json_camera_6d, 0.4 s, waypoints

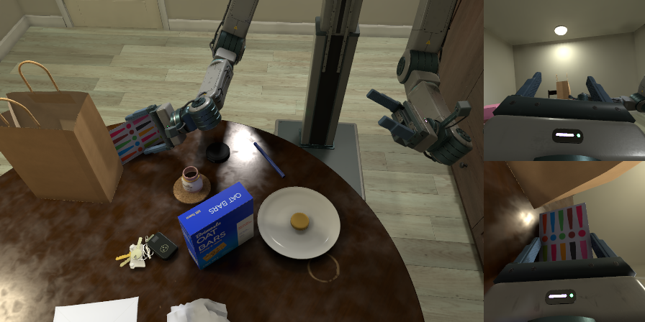R -287 -75 1048, -91 23 33, -36 -83 -42, 98. L 287 -110 778, -88 -37 -31, 2 -67 75, 90. Camera 820, -3 -63 -78
{"right": {"position": [-0.287, -0.075, 1.048], "rotation": [-0.180, 0.503, -0.845, -0.365, -0.832, -0.417], "gripper": 0.098}, "left": {"position": [0.287, -0.110, 0.778], "rotation": [0.482, -0.648, -0.590, 0.017, -0.667, 0.745], "gripper": 0.090}}

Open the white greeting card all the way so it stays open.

{"right": {"position": [-0.274, -0.076, 1.019], "rotation": [-0.371, 0.188, -0.910, -0.609, -0.789, 0.085], "gripper": 0.098}, "left": {"position": [0.287, -0.110, 0.778], "rotation": [0.482, -0.647, -0.591, 0.017, -0.667, 0.745], "gripper": 0.090}}
